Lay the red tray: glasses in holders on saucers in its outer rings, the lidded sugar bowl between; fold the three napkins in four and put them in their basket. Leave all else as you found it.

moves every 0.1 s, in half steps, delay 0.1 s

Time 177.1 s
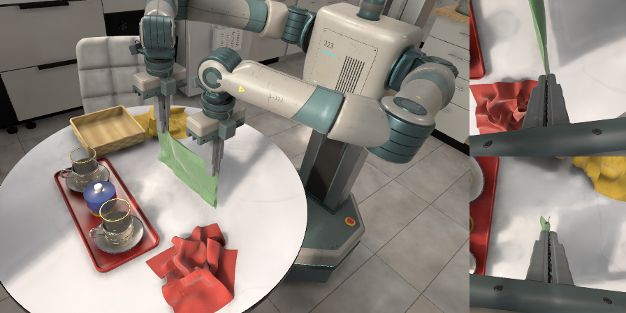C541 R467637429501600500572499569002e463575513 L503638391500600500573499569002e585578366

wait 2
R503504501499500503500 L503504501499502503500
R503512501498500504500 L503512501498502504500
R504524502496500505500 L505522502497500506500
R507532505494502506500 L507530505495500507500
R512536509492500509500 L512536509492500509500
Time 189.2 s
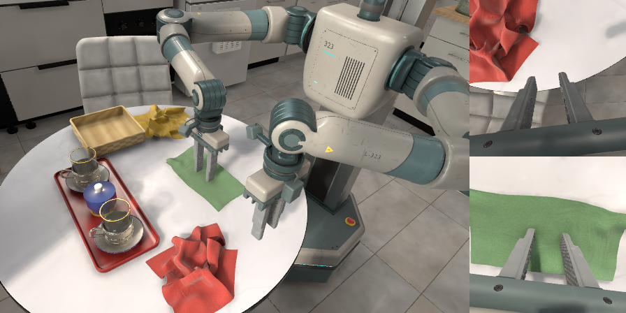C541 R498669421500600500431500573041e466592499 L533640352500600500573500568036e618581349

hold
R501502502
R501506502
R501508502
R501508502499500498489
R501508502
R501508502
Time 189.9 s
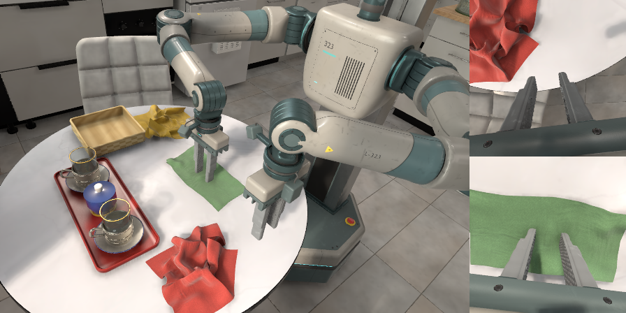C541 R498670421500600500431500573030e466592499 L533640352500600500573500568036e618581349

hold
R501508502502500499490
R501506502
R501506502500500500490
hold
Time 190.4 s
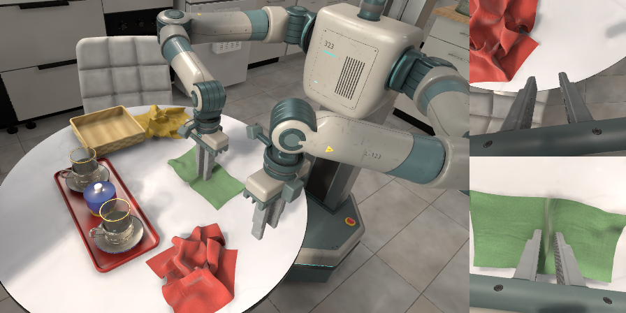C541 R498670421500600500431500573020e467592499 L533640352500600500573500568036e617581349

R501506502500500500497
hold
R501506502500500500504
hold
R501506502500500500495
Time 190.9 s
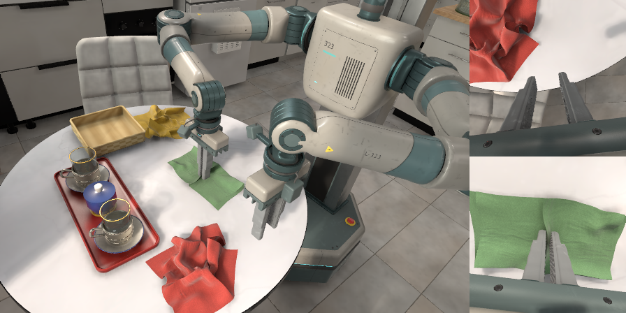C541 R498670421500600500431500573009e467592499 L533640352500600500573500568036e617581349

R501508502500500500495
hold
R501506502
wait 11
R501508502
hold
R501506502
hold
hold
hold
hold
hold
hold
hold
hold
R501508502
hold
R501506502
hold
hold
hold
hold
hold
hold
hold
hold
R501508502
hold
R501506502
hold
hold
hold
hold
hold
hold
hold
R501508502
hold
R501506502
hold
hold
hold
hold
R501506502500500500512
hold
R502504503
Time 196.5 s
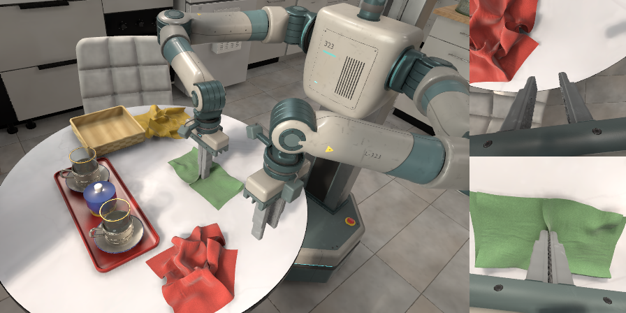C541 R498670421500600500431500573013e467592499 L533640352500600500573500568036e617581349

hold
R501506502500500500514
R501504502
hold
hold
R501502502500500500514
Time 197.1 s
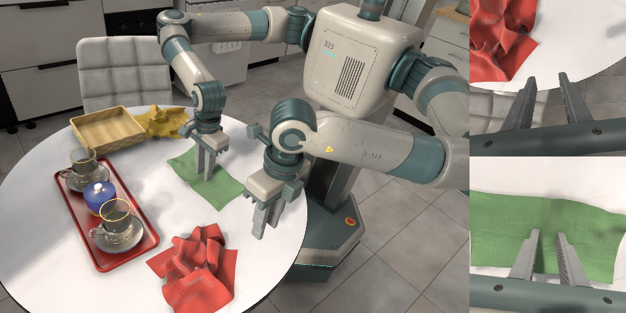C541 R498670421500600500431500573028e467592499 L533640352500600500573500568036e618581349

hold
hold
R502504503
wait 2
R501494502500500500503
R502488503502500499506
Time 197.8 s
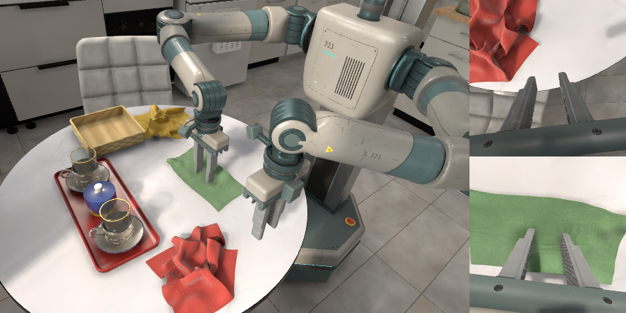C541 R498670421500600500431500573041e466592499 L533640352500600500573500568036e618581349

R503476505
R506466506500500500505
R510462510
R516464516500500500505
R524472523
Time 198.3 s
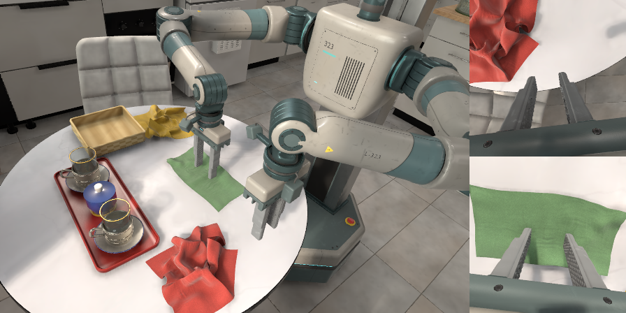C541 R499665422500600500431500573057e466590500 L533640352500600500573500568036e618581349

R530480529500498500505
R534486531
R533488530
R526490526
R521492520
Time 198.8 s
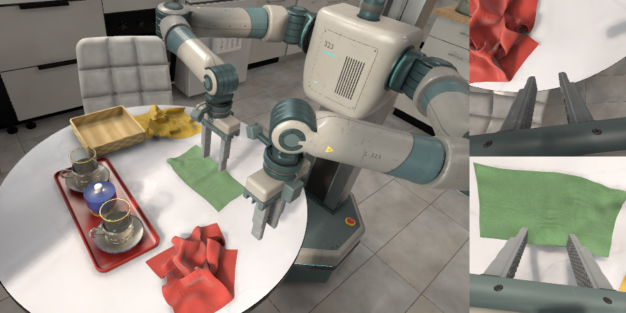C541 R505661427500600500431500572062e465587502 L533640352500600500573500568036e618581349

hold
hold
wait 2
R500502500
R498504497
R494508494500502500500
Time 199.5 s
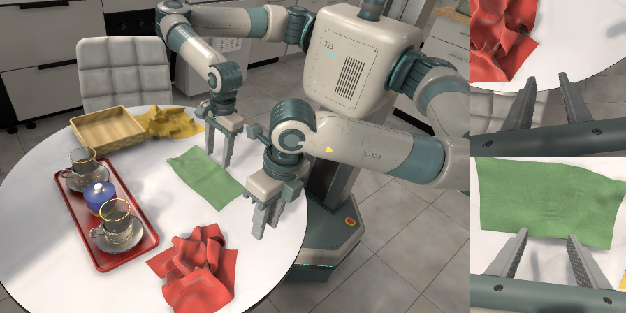C541 R506661429500600500431500572062e465587503 L533640352500600500573500568036e618581349

R491510492
R488512491
R487514489
R491518492
R495520496
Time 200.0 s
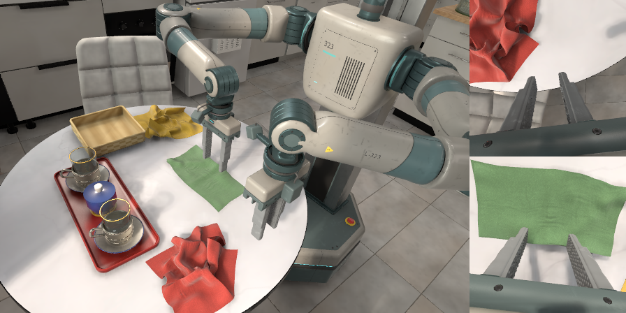C541 R504663427500600500431500573062e465589502 L533640352500600500573500568036e618581349

R504520502
R508518507
R513516511
R515512514
R517510518
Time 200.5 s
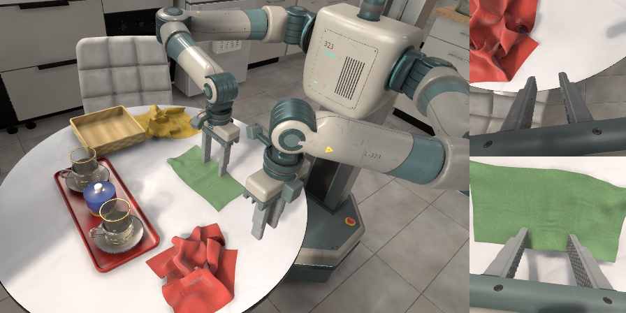C541 R505667427500600500431500573062e466591502 L533640352500600500573500568036e618581349

R517506518
R515506514
R510504510
R507502508
hold
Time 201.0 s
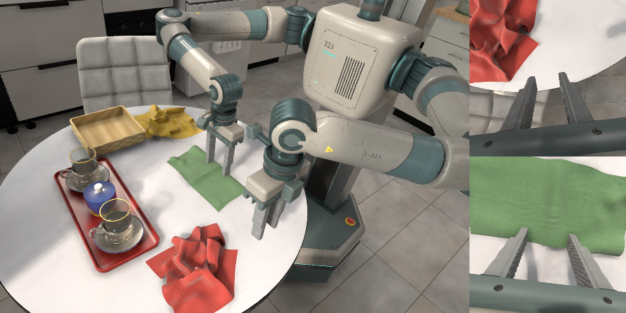C541 R508669430500600500431500573062e465593503 L533640352500600500573500568036e618581349

hold
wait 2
R500500500
R500504500
R501508502
R501510502
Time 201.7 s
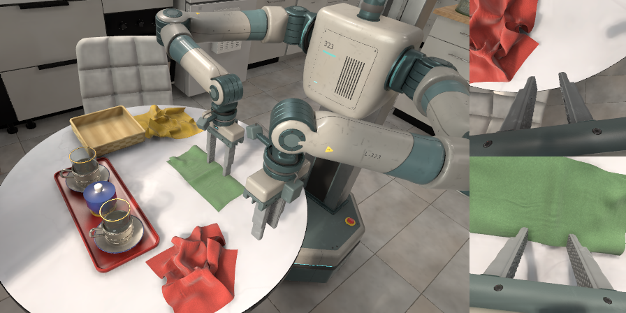C541 R508670430500600500431500573062e465593503 L533640352500600500573500568036e618581349

R501510502
hold
R501508502
R501506502
hold
hold
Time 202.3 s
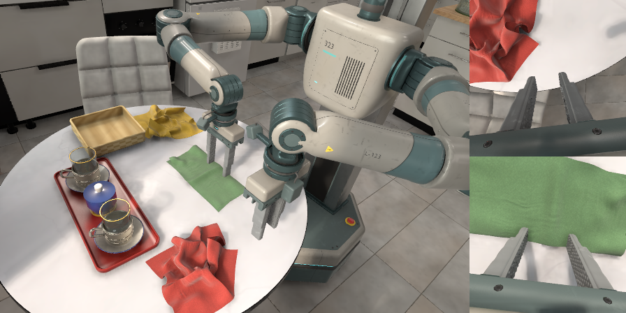C541 R508670430500600500431500573062e465593503 L533640352500600500573500568036e617581349

hold
hold
hold
R501504502
hold
R501506502
hold
hold
hold
hold
hold
hold
hold
hold
R501504502
hold
R501506502
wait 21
R501504502
hold
R501506502
R501506502502500499490
R501506502500500500490
R501506502500500500497
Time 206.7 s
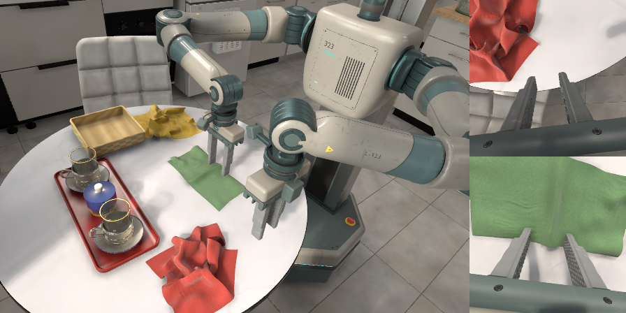C541 R508670430500600500431500573052e465593503 L533640352500600500573500568036e617581349

hold
R501506502502500499490
R501506502502500499490
R502506503500500500497
hold
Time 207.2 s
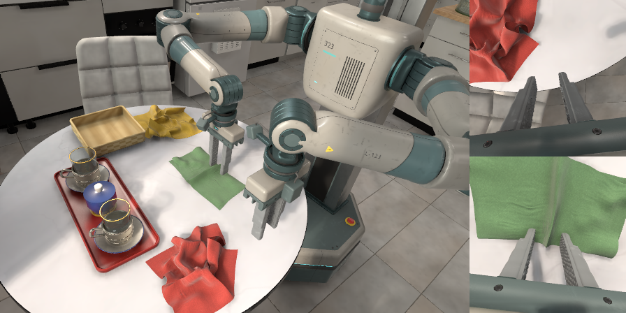C541 R508670430500600500431500573040e465593503 L533640352500600500573500568036e617581349

hold
hold
R502506503502500499490
R502506503502500499490
R501506502502500499497
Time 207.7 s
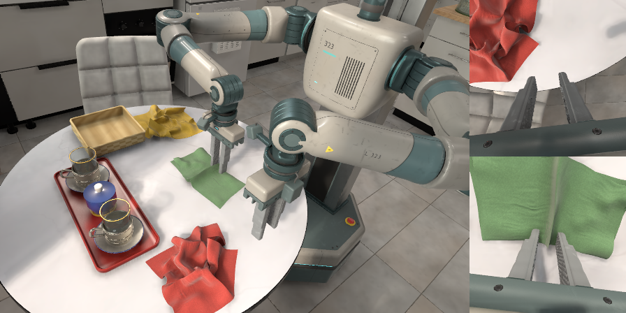C541 R508670430500600500431500573027e465593503 L533640352500600500573500568036e617581349

hold
hold
hold
R499508503500500500490
R500508504500500500490
R500506504500500500497
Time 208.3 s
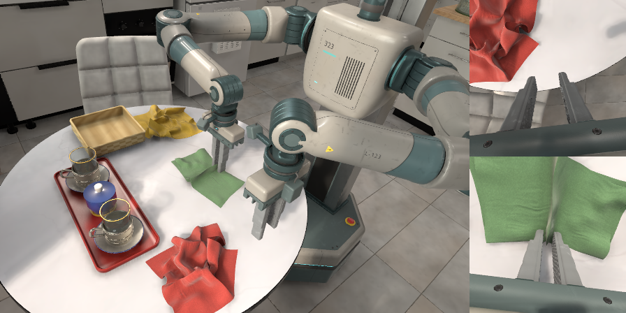C541 R508670430500600500431500573015e465593503 L533640352500600500573500568036e617581349

hold
hold
hold
R501498502
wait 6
R501496502498500501500
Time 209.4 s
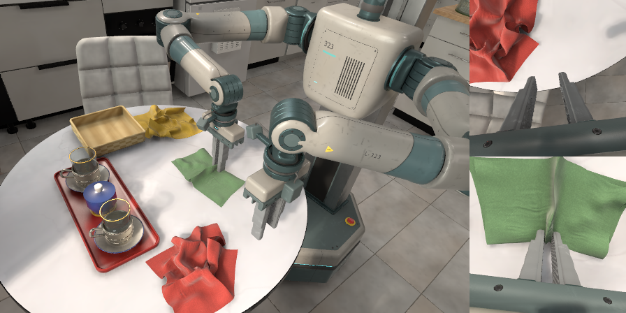C541 R508670430500600500431500573012e465593503 L533640352500600500573500568036e618581349

R500492500
hold
hold
hold
hold
R501498502500500500516
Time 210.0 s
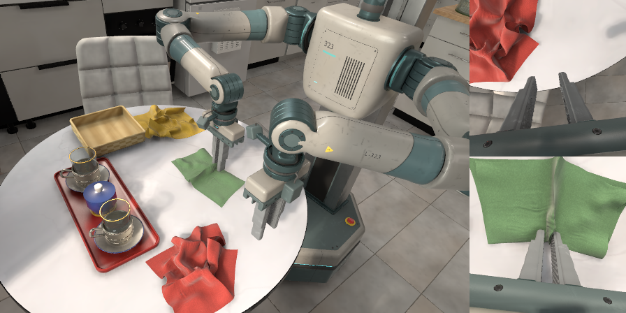C541 R508669430500600500431500573012e465593503 L533640352500600500573500568036e618581349

hold
hold
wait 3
R497498499
R493498495
R487498489
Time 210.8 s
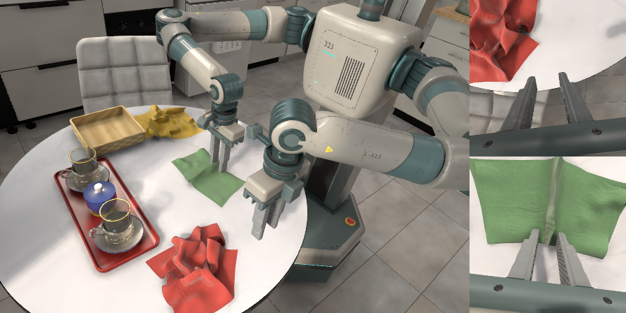C541 R508669430500600500431500573028e465593503 L533640352500600500573500568036e618581349

R481498483
R477500479
R473500476
R471500477
R475500480
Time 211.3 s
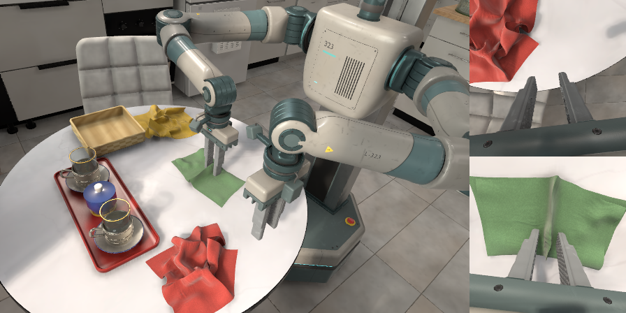C541 R503669426500600500431500573028e466593502 L533640352500600500573500568036e618581349

R479500484
R486500487
R492498493
R496498498
hold
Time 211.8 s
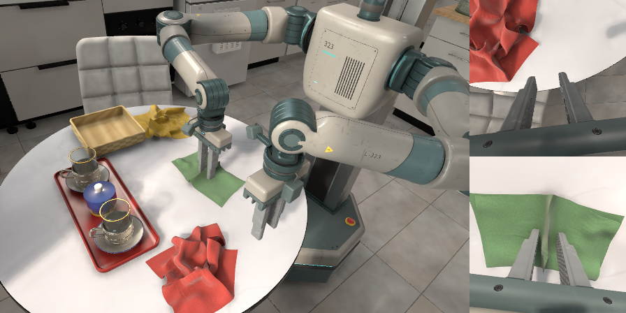C541 R499670422500600500431500573028e466593500 L533640352500600500573500568036e618581349

hold
R501498502500498500472
hold
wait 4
R501492502
R501486502
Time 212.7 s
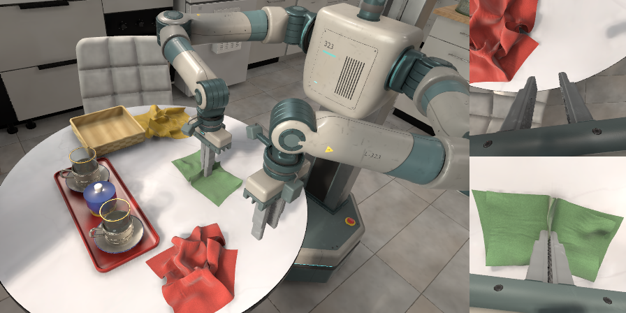C541 R499670422500600500431500572002e466593500 L533640352500600500573500568036e618581349

R501476502
R501470502500502500500
R500462500
R500460500
R501458502
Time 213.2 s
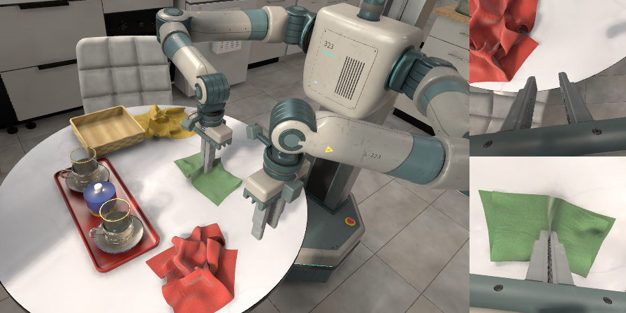C541 R499665422500600500431500573002e466591500 L533640352500600500573500568036e618581349

R501462502
R501468502
R501476502
R501484502
hold
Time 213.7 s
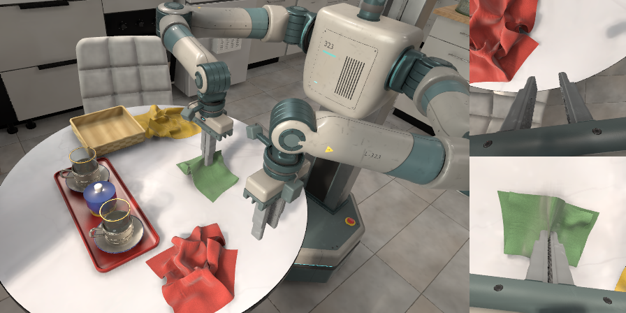C541 R499658422500600500431500573002e466587501 L533640352500600500573500568036e618581349

hold
hold
R501490502
R501480502
R501466502
